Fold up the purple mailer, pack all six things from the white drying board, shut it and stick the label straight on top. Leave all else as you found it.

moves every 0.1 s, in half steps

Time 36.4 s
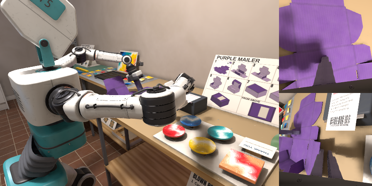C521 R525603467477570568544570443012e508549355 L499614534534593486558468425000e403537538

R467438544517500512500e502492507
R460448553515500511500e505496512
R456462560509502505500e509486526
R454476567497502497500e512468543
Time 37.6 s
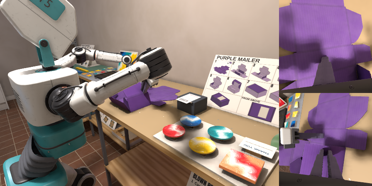C521 R500594507481579558550559436013e510529394 L499614534534593486558468425000e403537538

R576496520481496494500e493504561
R584496493479492493500e494506544
R584504468477488493500e494506534
R583512449476488490500e496506526
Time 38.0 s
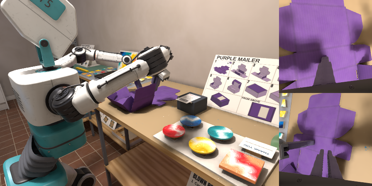C521 R517593506481588543557545431012e509531405 L499614534534593486558468425000e403537538

R572528443474488488500e499508525
R552548447473486487500e496508526
R533566454471486487500
R519578460469488484500
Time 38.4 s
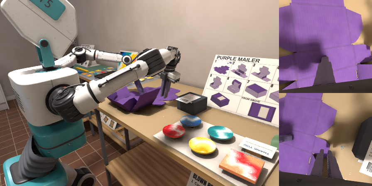C521 R529603494486597522567525430012e508533411 L499614534534593486558468425000e403537538

R509564471477492486500
R502532488
R503508499
hold
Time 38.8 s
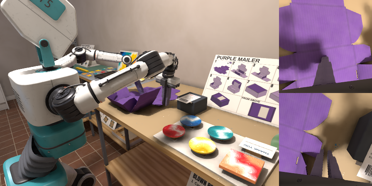C521 R530611490491599511571514431012e508535414 L499614534534593486558468425000e403537538

hold
hold
hold
R501502504
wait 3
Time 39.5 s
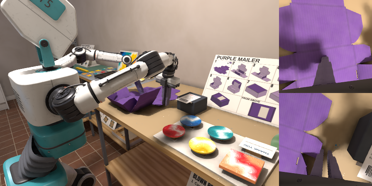C521 R530611491491599512571514431012e508535414 L499614534534593486558468425000e403537538

R500516506500498500488
R496528511
R491524516
R488512519
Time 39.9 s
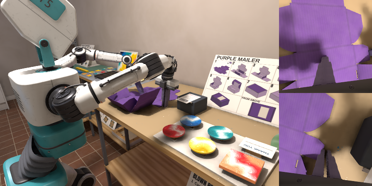C521 R529615493491599512571514431000e508537416 L499614534534593486558468425000e403537538

R489506515
R495502509503500503500
R493486515520504510500e511494464
R489466522538510518500e525496428
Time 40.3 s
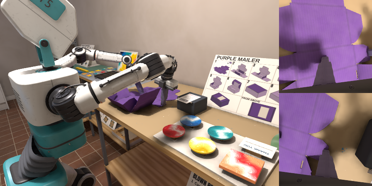C521 R527612496487597522569524432000e509537414 L499614534534593486558468425000e403537538

R487454529541518517500e521496425
R483456541534524511500
R476468555518520502500
R469484564505512497500
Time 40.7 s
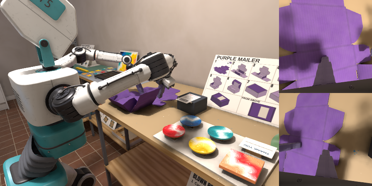C521 R522604506487589543557542429000e511535404 L499614534534593486558468425000e403537538

R464506568499506497500
R465524564e480502559
R465530558e481506548
R469522547504500501500e488510538
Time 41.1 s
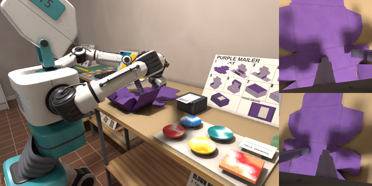C521 R514608519488590543556541428000e507535417 L499614534534593486558468425000e403537538

R481484528
R495442509 L496518499
R497428501498500499500 L493498502503500505500
R496440499496500499500 L486474512502500507500e500480494
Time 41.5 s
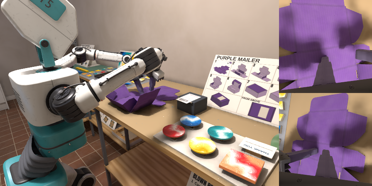C521 R512597521488590543556542428000e505532419 L498613534532594487559470425000e403537538

R490466497495500496500 L467462538505502512500e493476496
R487490496495500494500 L447462563509502519500e492480498
R484508497494500494500 L437472574508504521500e494486500
R484518503493500496500 L436480576508506521500
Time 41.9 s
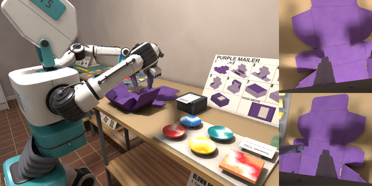C521 R509595521492592539557536426000e502528420 L487605548519598491560482422000e401532538

R481532515493500496500 L434496576510508522500
R481548526495500496500e484512539 L436514578512514521500
R482556536495500496500 L436526578510518520500
R482556536497500497500 L442528570509516518500
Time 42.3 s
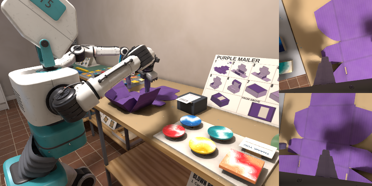C521 R505605527494594535558531425000e499531428 L472608565503600498553496415000e400535539

R488536524 L465520544507510511500
R498512508
L498500499
hold
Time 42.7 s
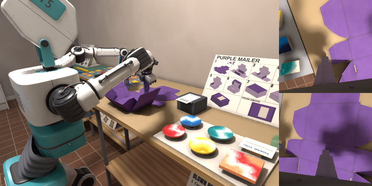C521 R504608529495594535558531425000e498533432 L469610568500600500550500413000e400537540

hold
hold
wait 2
R499498497
hold
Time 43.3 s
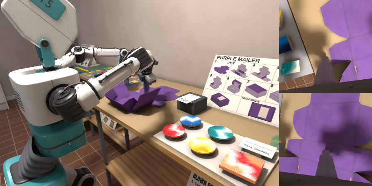C521 R504608529495594535558531425000e498533432 L470610568500600500550500414000e400537540

hold
hold
R499520497 L503518499
R495536496 L504534495500502500500
R497534497 L503530497
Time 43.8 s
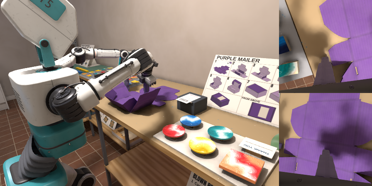C521 R503612528495594535558531425000e499535431 L470614568500600500550500413000e400538540

R499522497 L501512498
R497518497 L501504498
R497524497498500499500 L503506499
R497524497 L506506495
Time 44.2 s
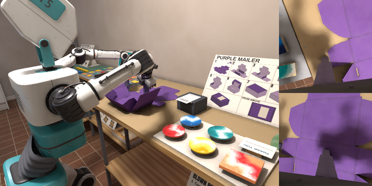C521 R503614528496593536558532425000e499535431 L470615568500600500549500413000e400539541

Re496502505 L509506490
L512506489
L509504490
L509498492
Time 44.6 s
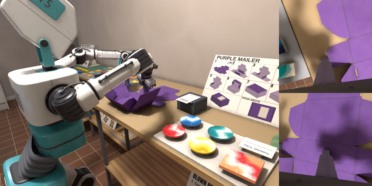C521 R503614528496593536558532425000e499535431 L471615567500600501550501413000e401539540

L509490492496500499500
L510476488492500493500
L512464487485502489500
L516460482478502485500
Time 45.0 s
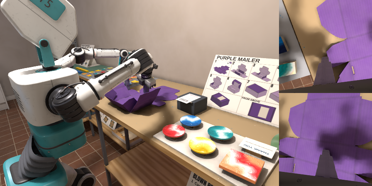C521 R503614528496593536558532425000e499535431 L471610566503600496550495414000e400538541

L517464480476500482500
L505486497482502484500
L488514517490502493500
L485540522501500503500
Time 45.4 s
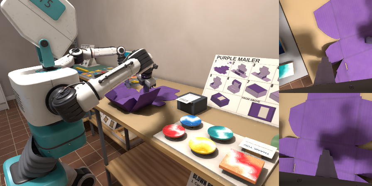C521 R503614528496593536558532425000e499535431 L471607566513598483548479415000e396540544

L491552516512500508500
L496538507510500507500
L499514504
hold
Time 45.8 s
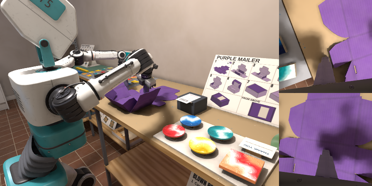C521 R503614528496593536558532425000e499535431 L470614568509599489549486414000e396542544

hold
L502502501
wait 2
L503504503
hold
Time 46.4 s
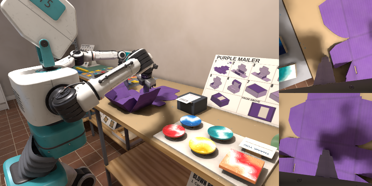C521 R503614528496593536558532425000e499535431 L470614568509599489549486414000e396542544

hold
hold
L504502495
L507504490
L510504488
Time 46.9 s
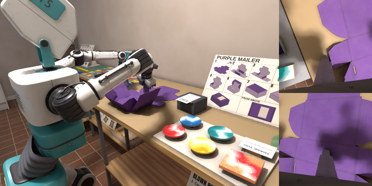C521 R503614528496593536558532425000e499535431 L471615567509599489549486414000e397542544

L510504488
hold
L509502492497500497500
L515486486483496482500e472498514
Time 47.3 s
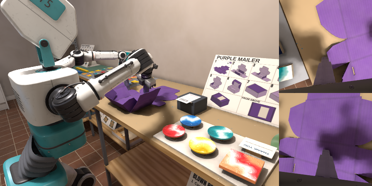C521 R503614528496593536558532425000e499535431 L471615566509599489550486414000e397542544

L523468480471490466500e445500529
L534456473472484462500
R494524498 L542456465480478469500
L551468457493480481500
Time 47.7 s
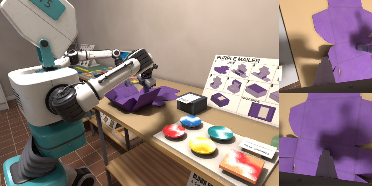C521 R503614528496593536558532425000e499535431 L477606561535590475553459425000e385542549

L556482455502488494500
L557504451504494499500e537486482
L555522450e541494482
L547532452498500499500
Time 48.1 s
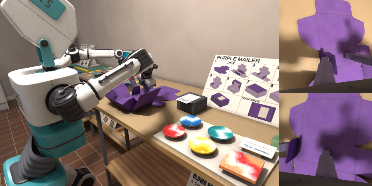C521 R503614528496593536558532425000e499535431 L489606550538590479556460428000e390539546

L538524458496500499500
L523484474
R495520496 L509442492
R497498497 L499426502
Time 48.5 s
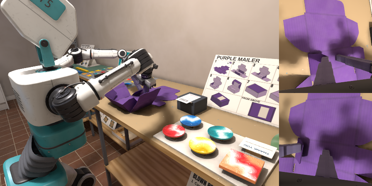C521 R503614528496593536558532425000e499535431 L494602544539589478556458428000e394538544

R498470493496500501500 L493434502502500501500e490462491
R507436483492498500500 L474444502510498501500
R519416472487498500500 L453456502520496502500
R527420462489498503500 L442468505525498501500
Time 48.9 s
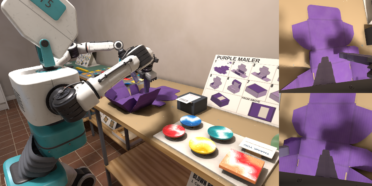C521 R505604525496595531559528424000e498530430 L490590544539591484557463427000e388528543

R535436456496498505500e508474469 L444476505527500502500
R545466449509498511500e533488435 L453484502524500503500
R549496444520500517500 L463492499520502502500
R551516445526502519500 L471500499518504502500
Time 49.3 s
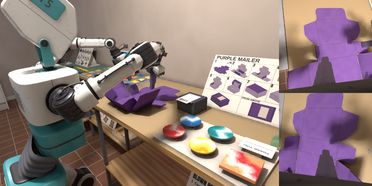C521 R514594513488593535557536426000e504528417 L478585545538592503557479421000e377520543

R550518449528500519500 L473502500518506503500
R550516449528500519500 L473502500518506503500
R545516451526502517500e528546417 L475500500516504501500
R528510471516502509500 L485500500
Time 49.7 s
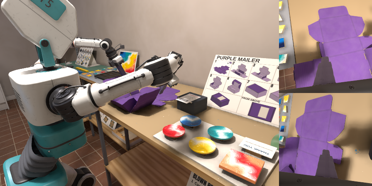C521 R525597502476581554550558436000e513539396 L472586545538592514554491416000e372516542

R509504490 L494502500502502501500
R499502502
hold
hold
